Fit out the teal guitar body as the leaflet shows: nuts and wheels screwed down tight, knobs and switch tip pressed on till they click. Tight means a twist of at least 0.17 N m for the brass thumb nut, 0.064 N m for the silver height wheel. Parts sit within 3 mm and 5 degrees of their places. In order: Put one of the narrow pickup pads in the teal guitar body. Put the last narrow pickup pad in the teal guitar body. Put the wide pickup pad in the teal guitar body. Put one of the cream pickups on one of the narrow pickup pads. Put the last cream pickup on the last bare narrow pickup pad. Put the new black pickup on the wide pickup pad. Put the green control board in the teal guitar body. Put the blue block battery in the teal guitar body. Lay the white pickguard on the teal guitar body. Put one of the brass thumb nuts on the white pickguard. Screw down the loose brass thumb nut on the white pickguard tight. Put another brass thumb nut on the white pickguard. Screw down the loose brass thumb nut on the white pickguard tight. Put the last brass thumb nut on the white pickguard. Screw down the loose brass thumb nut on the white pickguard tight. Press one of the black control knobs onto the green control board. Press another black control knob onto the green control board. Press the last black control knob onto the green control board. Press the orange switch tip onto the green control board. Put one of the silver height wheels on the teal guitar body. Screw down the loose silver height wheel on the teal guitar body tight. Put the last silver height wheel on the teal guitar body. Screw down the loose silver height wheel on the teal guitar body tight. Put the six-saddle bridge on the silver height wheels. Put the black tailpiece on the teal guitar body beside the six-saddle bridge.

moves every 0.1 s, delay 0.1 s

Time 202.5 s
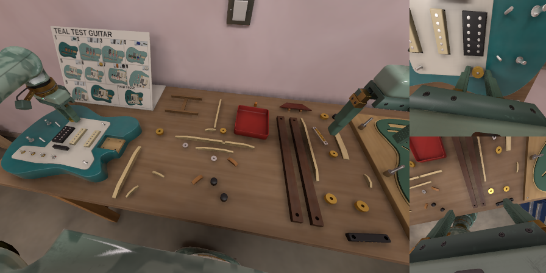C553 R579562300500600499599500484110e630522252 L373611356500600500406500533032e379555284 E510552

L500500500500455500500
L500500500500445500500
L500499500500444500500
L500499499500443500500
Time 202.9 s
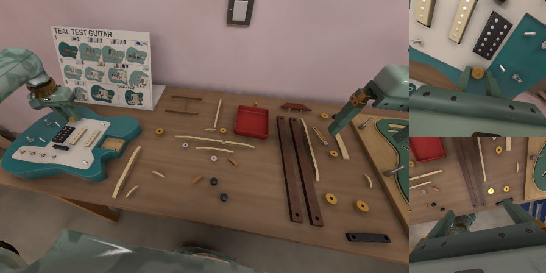C553 R579562300500600499599500484110e631522252 L373612356500600500402500479032e379554284 E510552

L500500499500443500500
L500500499500443500500
L500499500500444500500
L500499500500443500500
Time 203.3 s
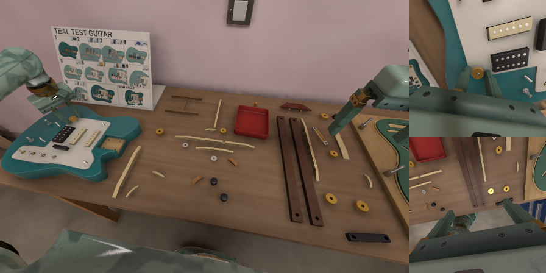C553 R579562300500600499599500484110e631522252 L373612356500600500451500413032e379553284 E510552

L500499499500443500500
L500500499500444500500
L500499500500444500500e499494500
L500499500500444500500
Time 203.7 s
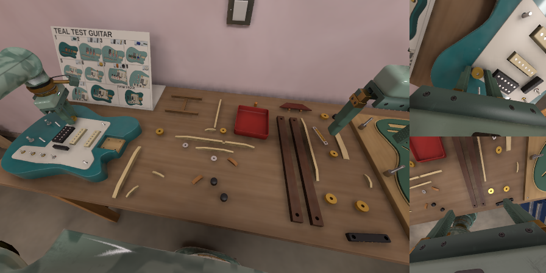C553 R579562300500600499599500484110e631522252 L373612356500600500523500403032e378552284 E510552

L500499499500444499500
L500500499500443499500
L500500500500442500500
L500500500500443500500
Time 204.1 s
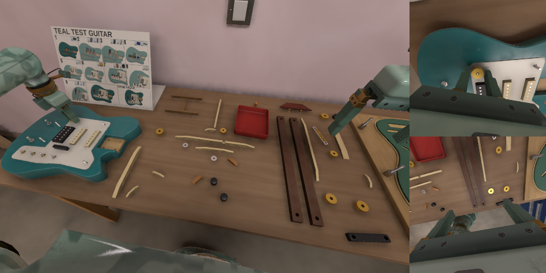C553 R579562300500600499599500484110e631522252 L373612356501600500593500462032e378550284 E510552

L500499500500443500500
L500499499500444499500
L500499499500444499500
L500500499499444500500
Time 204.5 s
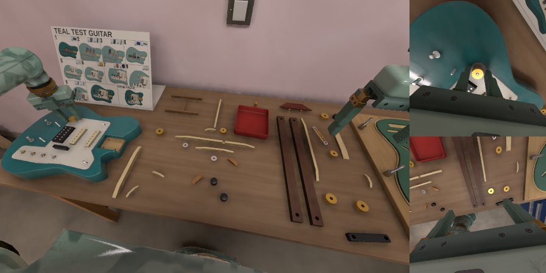C553 R579562300500600499599500484110e631522252 L373612356500600500594500535032e378550284 E510552

L500500500499443500500
L500499500500443500500e499493499
L500499499500443500500
L500499499500444500500
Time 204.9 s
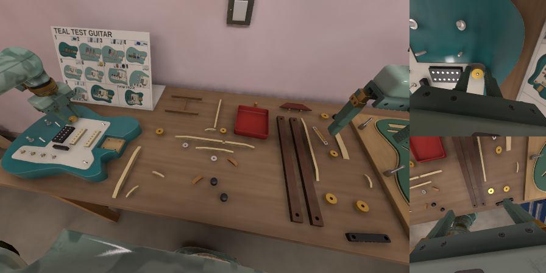C553 R579562300500600499599500484110e631522252 L373612356500600500526500597032e378548284 E510552

L500500500500447500500
L500500500501466500500
L500500499501488500500
L500499499
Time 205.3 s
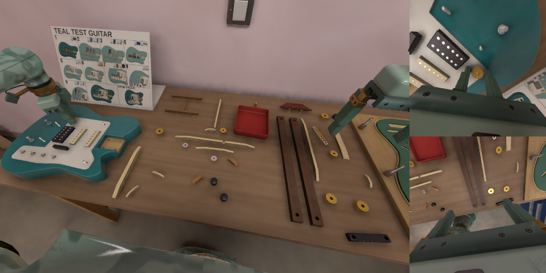C553 R579562300500600499599500484110e631522252 L373612356500600500458500591032e377547284 E510552

hold
hold
hold
L500500499500500500468
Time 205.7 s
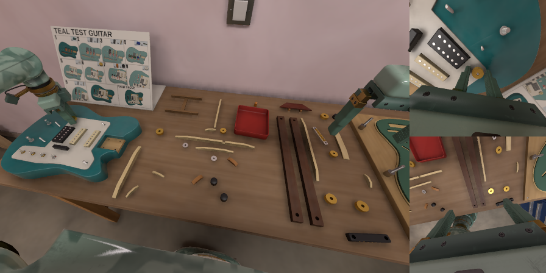C553 R579562300500600499599500484110e630522252 L373612356500600501456500590032e377547284 E510552

hold
hold
hold
L500500499500513500500
L500500499500535500500
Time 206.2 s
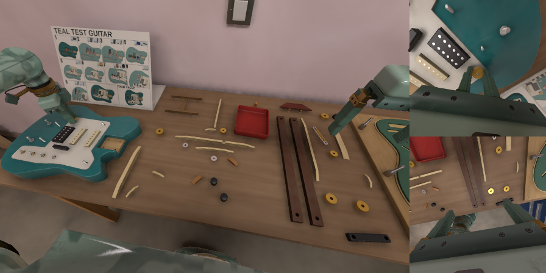C553 R579562300500600499599500484110e630522252 L373612356500600501456500590024e377547284 E510552

L500500499500551500500
L500500500500556500500
L500500500500557500500
L500500500500556500500
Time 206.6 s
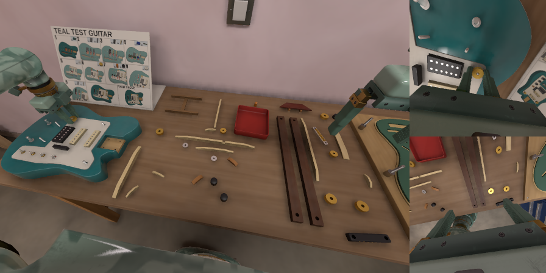C553 R579562300500600499599500484110e630522252 L373612356501600500520500598024e377548284 E510552

L500500500500556500500
L500500500500557500500
L500499500501557500500
L500499500501556500500
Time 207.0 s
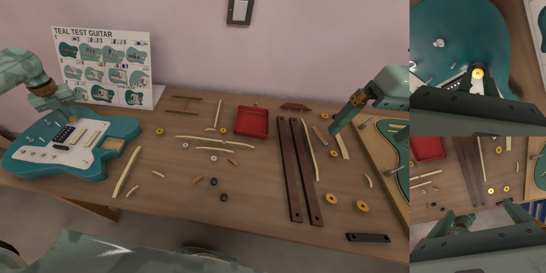C553 R579562300500600499599500484110e630522252 L373612356501600500587499550024e378550284 E510552

L500499500501557500500e500500501
L500499500500557500500
L500499500500557500500
L500499500501557500500
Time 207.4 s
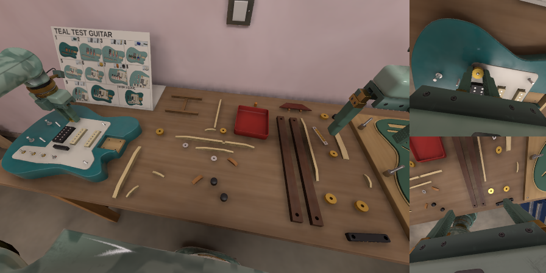C553 R579562300500600499599500484110e631522252 L373612356501600500598499479024e378551284 E510552

L500499500501557500500
L500499500501557501500
L501499500501557501500
L501499500500557500500
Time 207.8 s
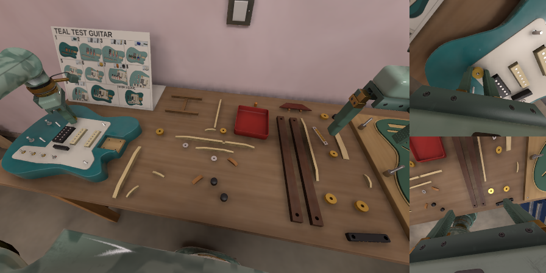C553 R579563300500600499599500484110e631522252 L373612356501600500540500408024e378552284 E510552

L501499500500557500500
L501499500501557500500e499500500
L501499500501557500500
L501499500500558500500
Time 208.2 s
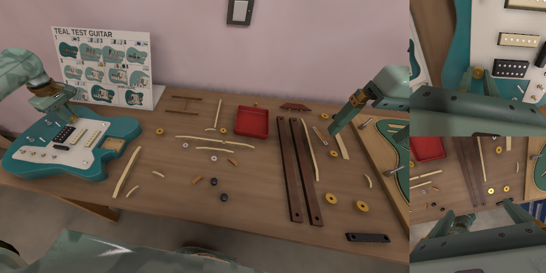C553 R579562300500600499599500484110e631522252 L373612356500600500458500409024e379553284 E510552

L501499500500557500500
L501499500500557500500
L500499500501556500500
L500499500501556500500
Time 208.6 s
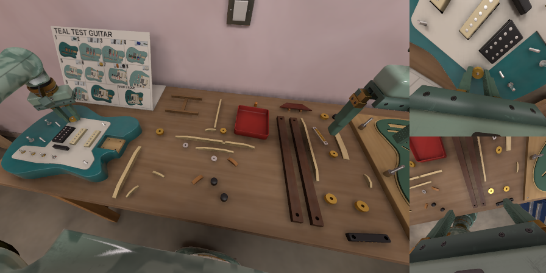C553 R579562300500600499599500484110e631522252 L373612356500600500407500462024e379554284 E510552

L500499500500545500500
L500499500500522500500
hold
hold
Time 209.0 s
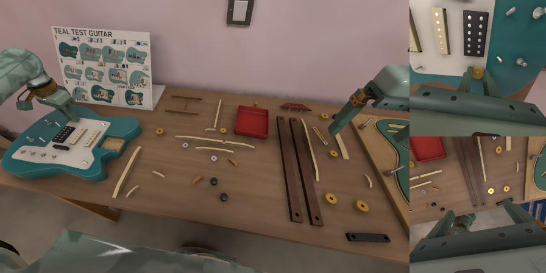C553 R579562300500600499599500484110e631522252 L373612356500600500405500531024e379555284 E510552

L500499500500500500515
L500499500500500500508
hold
L500500499
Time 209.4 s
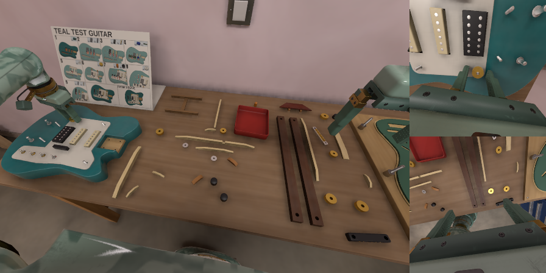C553 R579562300500600499599500484110e631522252 L373612356500600500405500532032e379555284 E510552

L500500499500496500500
L500499499500476500500
L500499499500454500500
L500500499500443500500e498494500
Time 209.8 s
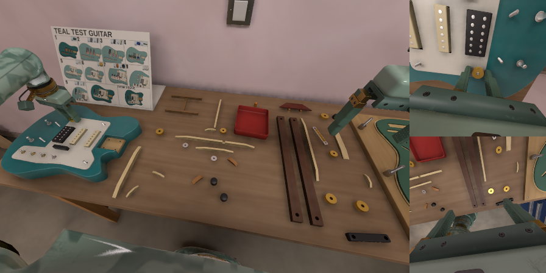C553 R579562300500600499599500484110e631522252 L373612356500600500403500526032e379555284 E510552

L500500500500442500500
L500499500500441500500
L500500499500441500500
L500500499500441500500
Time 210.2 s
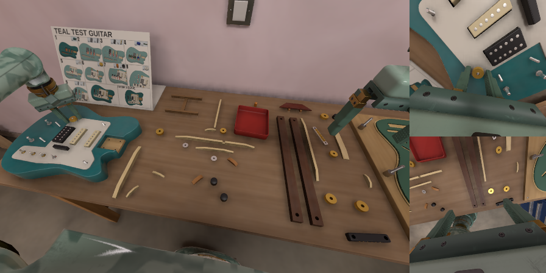C553 R579562300500600499599500484110e631522252 L373612356500600500415500447032e379553284 E510552

L500499500500441500500
L500499500500441500500
L500499500500442500500
L500499499500442500500
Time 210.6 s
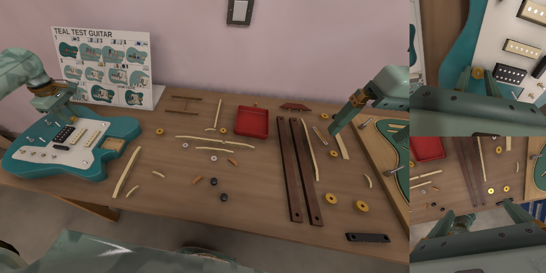C553 R579562300500600499599500484110e631522252 L373612356500600500498500400032e378553284 E510552

L500500499500441500500
L500500500500441499500
L500499500500441499500
L500499499500441500500e498493500
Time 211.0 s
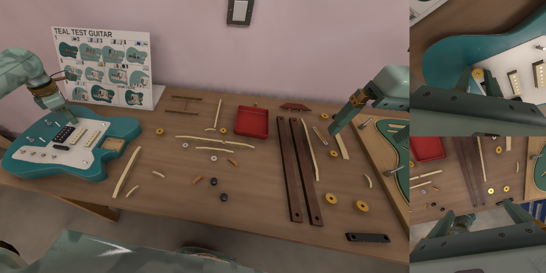C553 R579562300500600499599500484110e631522252 L373612356500600500575500434032e378552284 E510552

L500500499500442500500
L500500500500442500500
L500499499500445499500
L500499499500466499500
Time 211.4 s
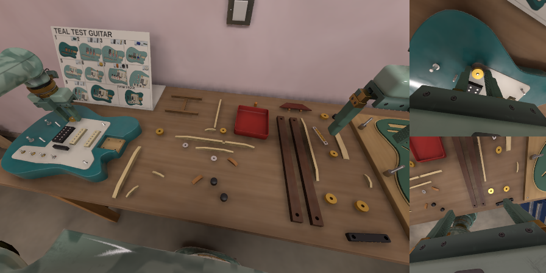C553 R579562300500600499599500484110e630522252 L373612356500600500600500505032e378550284 E510552

hold
hold
L501500500500500500500
hold
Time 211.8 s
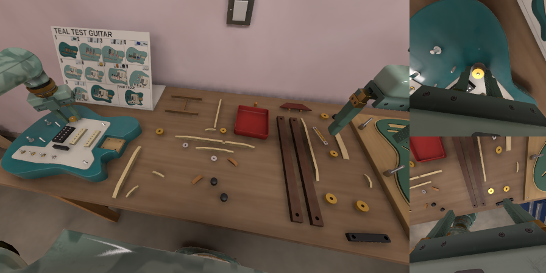C553 R579562300500600499599500484110e631522252 L373612356501600500590499544032e378549284 E510552

hold
L500499500500500500468
hold
L500499500
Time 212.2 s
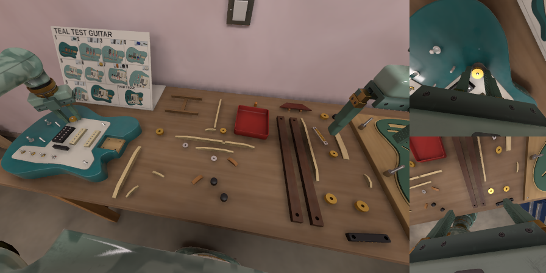C553 R579562300500600499599500484110e631522252 L373612356501600500590499544030e378549284 E510552

hold
L500499500500504500500
L500499500500523500500
L500499500500543500500
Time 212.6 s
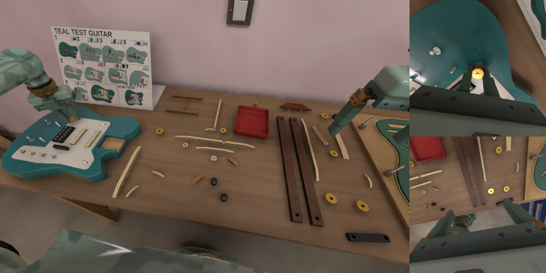C553 R579562300500600499599500484110e631522252 L373612356500600500592500539024e378549284 E510552

L500499500500552500500
L500499500501554500500
L500499500501554500500
L500499500500554500500
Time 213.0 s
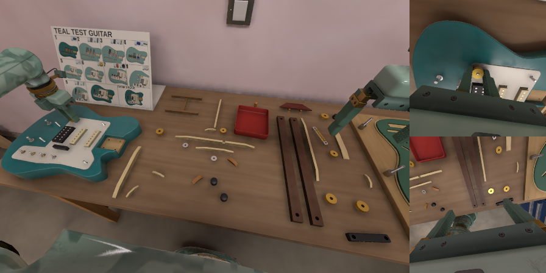C553 R579562300500600499599500484110e631522252 L373612356501600500596499473024e378551284 E510552

L500499500500554500500
L500499500500554500500
L500499500501554500500
L500499500501552500500e499499499
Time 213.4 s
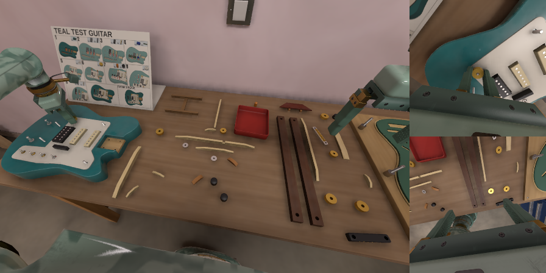C553 R579562300500600499599500484110e631522252 L373612356501600500538500408024e378552284 E510552

L500499500500539501500
L500499500500526501500
L501499500501520500500
L501499500500518500500
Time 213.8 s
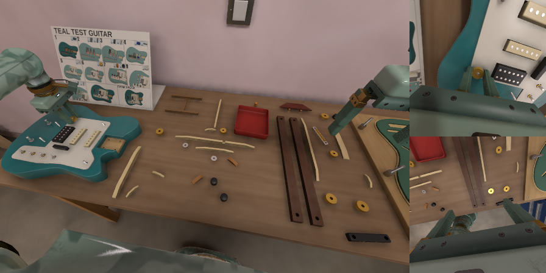C553 R579562300500600499599500484110e631522252 L373612356500600500486500401024e378552284 E510552

L500499500500514500500
L500499500500509500500
L500499500500506500500
L500499500500506500500
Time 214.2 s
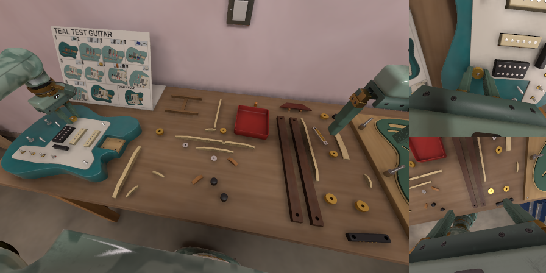C553 R579562300500600499599500484110e630522252 L373612356500600500468500405024e378553284 E510552

L500499500500506500500
L501499500500506500500
L501499500500506500500
L500499500500506500500
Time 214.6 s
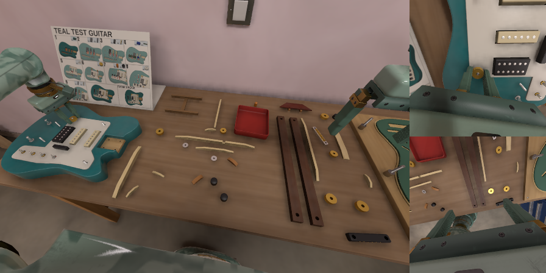C553 R579562300500600499599500484110e631522252 L373612356500600500460500408024e379553284 E510552

L500499500500506500500
L500499500500506500500
L501499500500506500500
L501499500500506500500
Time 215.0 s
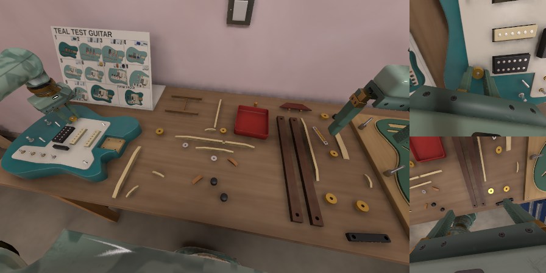C553 R579562300500600499599500484110e631522252 L373612356500600500452500412024e379553284 E510552

L501499500500507500500
L500499500500507500500
L500499500500506500500
L500499500500506500500
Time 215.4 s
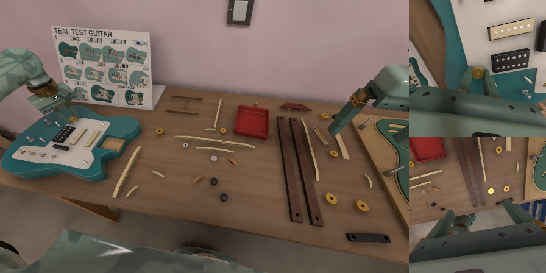C553 R579562300500600499599500484110e631522252 L373612356500600500444500417024e379553284 E510552

L500500500500500500500
hold
hold
hold
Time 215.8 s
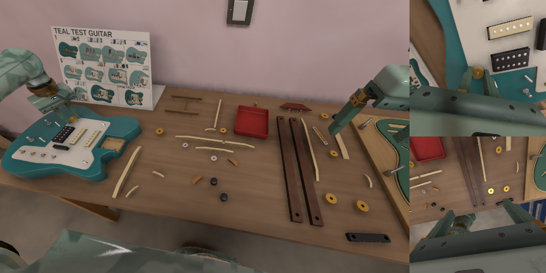C553 R579562300500600499599500484110e631522252 L373612356500600500443500418024e379553284 E510552

hold
L500500500500505500500
L500500500500510500500
L500500500500508500500
hold
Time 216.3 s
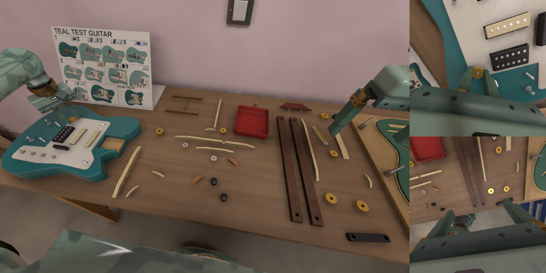C553 R579562300500600499599500484110e630522252 L373612356500600500436500423024e379553284 E510552

hold
L500500500500501500515
L500500500500501500512
hold
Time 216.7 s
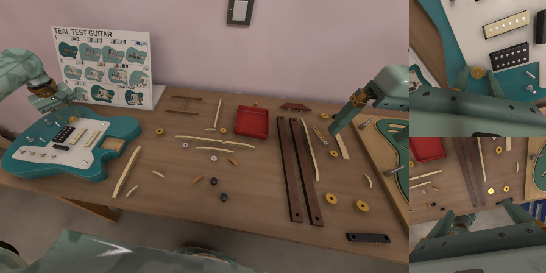C553 R579562300500600499599500484110e631522252 L373612356500600500435500424039e379553284 E510552

L500499499
L501497499
L503486499
L509475499500499500500
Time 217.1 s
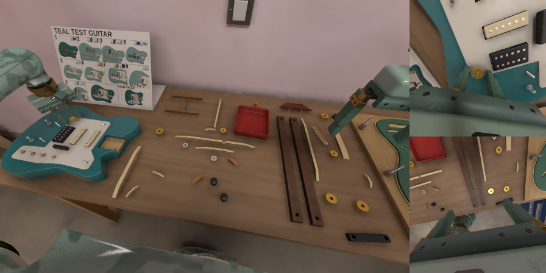C553 R579562300500600499599500484110e631522252 L373611356500600500435500424036e379553284 E510552

L527474498500494500500
L547481497500490500500
L558489497500487500500
L561496497500486500500
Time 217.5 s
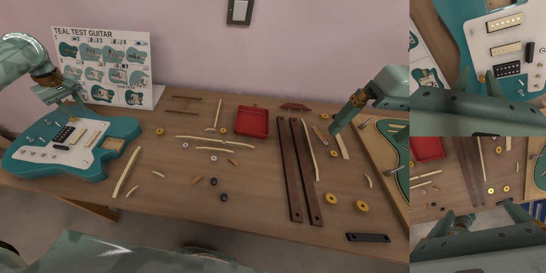C553 R579562300500600499599500484110e631522252 L387602356500600500443500418036e378550283 E510552

L563499498499485499500
L562500497499485499500
L562500497500484499500
L562501497500484500500
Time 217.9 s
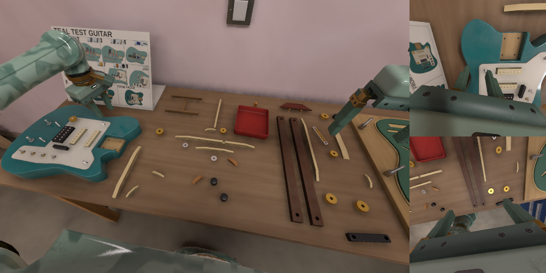C553 R579562300500600499599500484110e631522252 L414601355500600500463500407036e382551288 E510552

L561500497500483500500
L563500497500483499500
L562499497500483499500
L562499497500483499500
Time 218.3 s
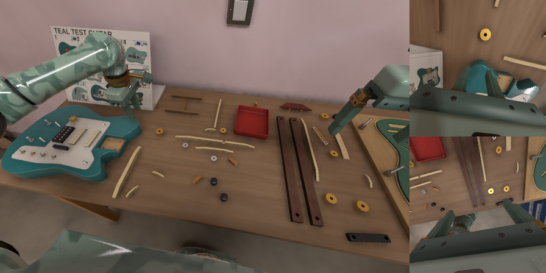C553 R579562300500600499599500484110e630522252 L440601354500600500487500401036e391553298 E510552

L561499497500483500500
L561500497500483500500
L561500498500483499500
L560499498500483499500
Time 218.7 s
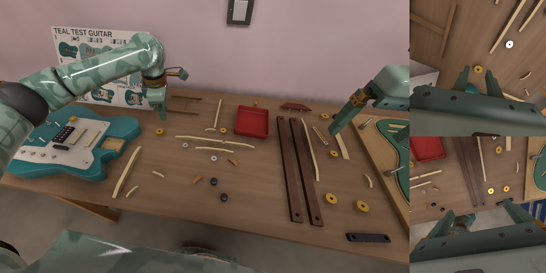C553 R579562300500600499599500484110e630522252 L467601353500600500512500401036e407552308 E510552

L561499497500483500500
L562499497501484500500
L561500497501485499500
L560501497501486499500
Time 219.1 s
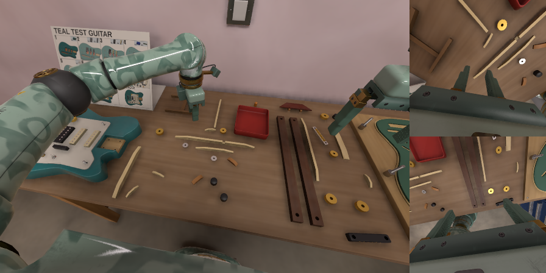C553 R579562300500600499599500484110e630522252 L493601353499600500536500407036e428550316 E510552

L559507498501486499500
L552514498501488499500
L534521498500491499500
L514523499501495500500
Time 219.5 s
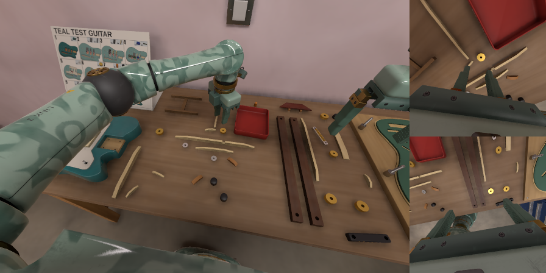C553 R579562300500600499599500484110e630522252 L516606352500600500553500415036e451549316 E510552

L501515501501498499500
hold
hold
L500499499500500500500
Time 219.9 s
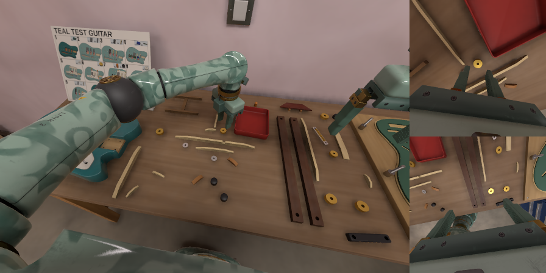C553 R579562300500600499599500484110e631522252 L518611352500600500556500417036e456553315 E510552

hold
L500502500500500500504
L500513501
L501525501500500500497
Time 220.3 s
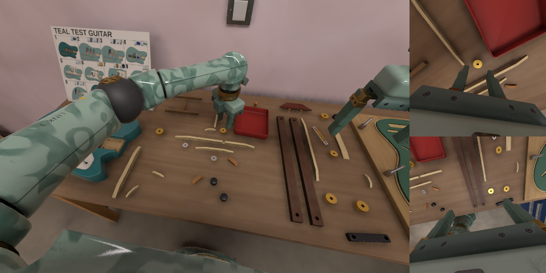C553 R579562300500600499599500484110e630522252 L518612352500600500556500417040e456553315 E510552

L500529500
L500525500
L500515500
hold
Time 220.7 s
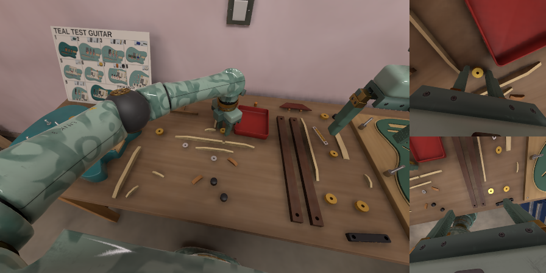C553 R579562300500600499599500484110e630522252 L518623352500600500556500417037e458559313 E510552

hold
L499499499
hold
hold
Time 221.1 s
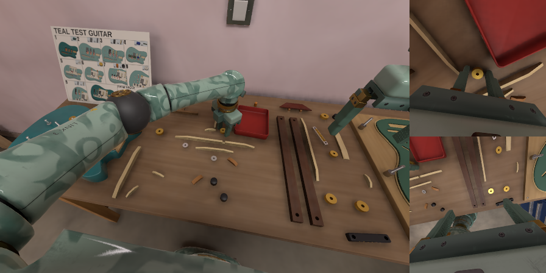C553 R579562300500600499599500484110e630522252 L518623352500600500556500417037e458559312 E510552

hold
L500500500500500500463
hold
hold
hold
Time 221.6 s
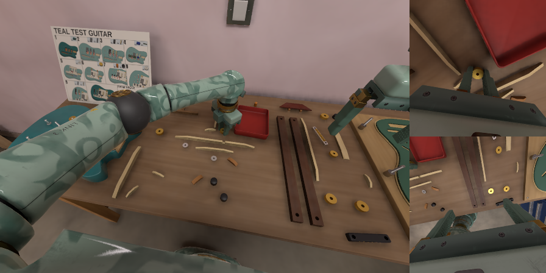C553 R579562300500600499599500484110e630522252 L518624352500600500556500417023e458559312 E510552

L500492499
L500479499
L495465500500496500500
L487454500500489500500
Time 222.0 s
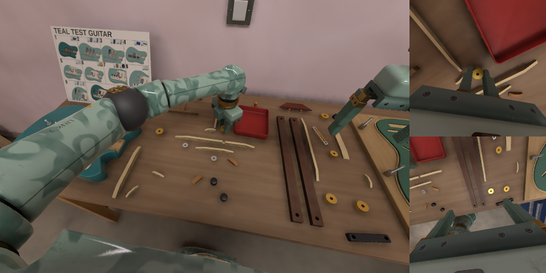C553 R579562300500600499599500484110e630522252 L518618352500600500557500418023e457557313 E510552

L474455499500481500500
L459467499499475500500
L448480499499471500500
L446491499499469500500
